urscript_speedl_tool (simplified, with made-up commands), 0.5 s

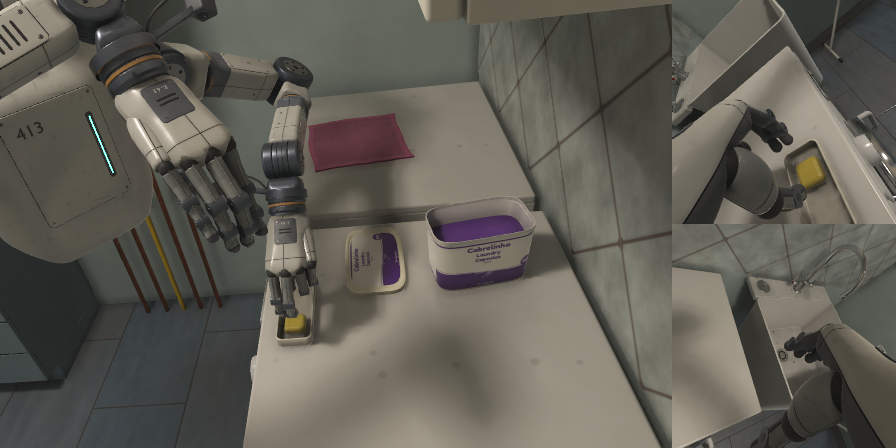R -156 314 458, 0 100 0, 70 0 -71, 96, tips 15 -12 123, 21 106 124, 4 106 125, -13 107 122, -28 104 102. L -145 618 624, 0 100 -6, 0 6 100, 44, tips 15 -17 124, 23 -76 125, 6 -76 125, -10 -40 65, -21 -39 59. Camera 690, -7 61 79, 99 11 0

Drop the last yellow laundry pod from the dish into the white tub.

right: speedl(in_tool([0.000, 0.000, 0.000, 0.00, 0.00, 0.00]), a=5)
right: rq_move(0)
right: set_thumb([0.000, 0.000, 0.000])
right: set_index([0.000, 0.000, 0.000])
right: set_middle([0.000, 0.000, 0.000])
right: set_ring([0.000, 0.000, 0.000])
right: set_little([0.000, 0.000, 0.000])
left: speedl(in_tool([0.002, 0.004, 0.085, 0.00, 0.00, 0.00]), a=5)
left: rq_move(137)
left: set_thumb([0.000, 0.000, 0.000])
left: set_index([0.000, 0.000, 0.000])
left: set_middle([0.000, 0.000, 0.000])
left: set_ring([0.000, 0.000, 0.000])
left: set_little([0.000, 0.000, 0.000])
